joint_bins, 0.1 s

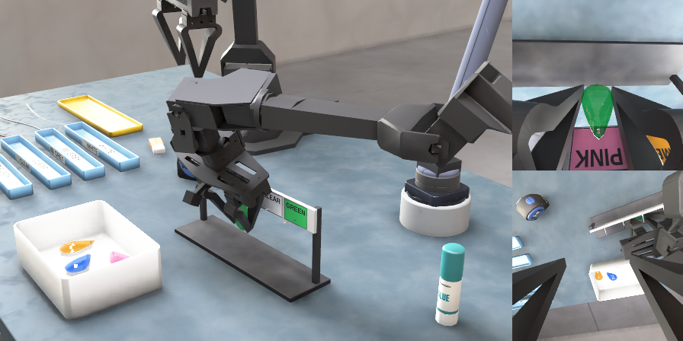R joints 51 13 68 -1 101 55, 322 -148 1052, 0 -3 -100, 7 100 -3, 66. L joints 57 55 37 25 94 -113, 296 -45 860, -40 -15 -90, 19 -98 8, 28. Camera 691 732 1292, -44 -81 -38, -88 48 -1

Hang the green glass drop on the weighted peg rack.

128 128 128 128 128 128 255 127 128 128 128 128 127 92
